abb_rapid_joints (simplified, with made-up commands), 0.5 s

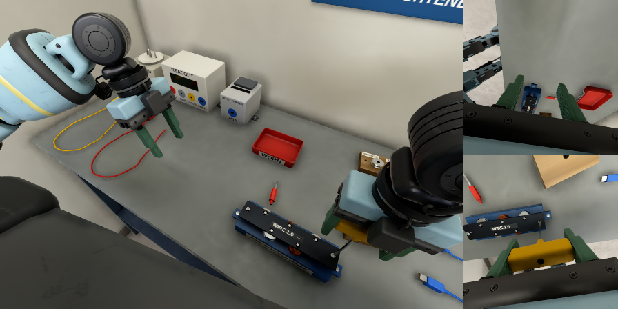R joints 149 30 -117 129 -69 67 94, 347 -114 151, -1 -2 -100, -10 -99 2, 75. L joints 83 61 -44 117 100 -99 -48, 419 270 156, -7 -34 -94, 98 -18 -1, 56. Torso joints 429. Base. Camera 174 27 485, 61 23 -76, 36 -93 0
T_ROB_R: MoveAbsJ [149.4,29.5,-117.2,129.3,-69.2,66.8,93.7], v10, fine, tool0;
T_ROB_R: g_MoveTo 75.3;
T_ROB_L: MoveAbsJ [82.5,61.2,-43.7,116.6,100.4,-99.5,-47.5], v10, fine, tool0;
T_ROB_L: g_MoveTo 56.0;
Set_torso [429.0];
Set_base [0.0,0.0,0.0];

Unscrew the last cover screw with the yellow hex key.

T_ROB_R: MoveAbsJ [153.9,27.5,-122.7,129.3,-66.3,60.9,141.0], v50, fine, tool0;
T_ROB_R: g_MoveTo 63.6;
T_ROB_L: MoveAbsJ [82.5,61.1,-43.7,116.6,100.4,-99.4,-47.6], v10, fine, tool0;
Set_base [-0.1,0.0,0.0];
